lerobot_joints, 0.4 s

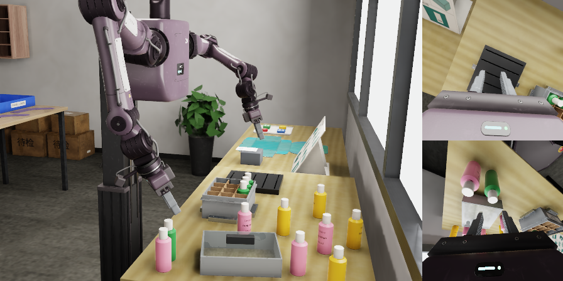R joints -7 116 -74 123 17 6 62, 237 -410 159, 38 28 -88, -58 81 0, 42. L joints 96 92 -121 129 -57 -31 -41, 369 360 209, 33 10 -94, 33 -95 1, 35. Torso joints 930. Base. Camera 621 -1544 624, -23 95 -23, 97 24 2
{"right_j1.pos": -6.7, "right_j2.pos": 115.9, "right_j3.pos": -73.5, "right_j4.pos": 123.5, "right_j5.pos": 16.7, "right_j6.pos": 6.0, "right_j7.pos": 62.4, "right_grip.pos": 39, "left_j1.pos": 96.4, "left_j2.pos": 91.6, "left_j3.pos": -120.9, "left_j4.pos": 129.5, "left_j5.pos": -56.7, "left_j6.pos": -30.8, "left_j7.pos": -41.3, "left_grip.pos": 32, "t1.pos": 929.9, "forward.pos": 0.0, "left.pos": 0.0, "turn_left.pos": 0.0}

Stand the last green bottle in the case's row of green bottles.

{"right_j1.pos": -7.7, "right_j2.pos": 114.1, "right_j3.pos": -77.5, "right_j4.pos": 120.8, "right_j5.pos": 21.6, "right_j6.pos": 9.1, "right_j7.pos": 59.0, "right_grip.pos": 39, "left_j1.pos": 96.2, "left_j2.pos": 92.3, "left_j3.pos": -120.8, "left_j4.pos": 129.4, "left_j5.pos": -56.5, "left_j6.pos": -30.8, "left_j7.pos": -42.0, "left_grip.pos": 32, "t1.pos": 929.9, "forward.pos": 0.0, "left.pos": -0.2, "turn_left.pos": 0.0}
